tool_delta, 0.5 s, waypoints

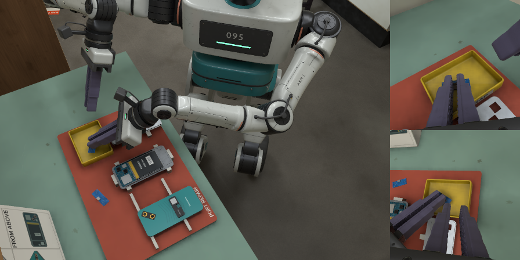R -274 760 598, -22 85 -48, -46 34 82, 16. L -269 829 523, -79 61 -3, -5 -1 100, 8. Camera 870, 1 83 56, 100 -1 0

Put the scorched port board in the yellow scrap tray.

R500500500 L492500506501500500516
